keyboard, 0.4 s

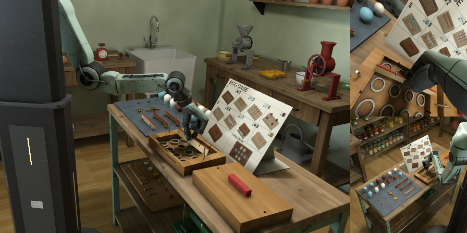R 89 606 1300, -15 98 -11, 93 18 33, 0, tips 19 48 148, 22 65 150, 8 54 76, -14 52 68. Base. Camera 674, 1 37 93, 100 -4 0

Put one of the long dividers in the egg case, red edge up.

> a5 f3 s4 i5 l9
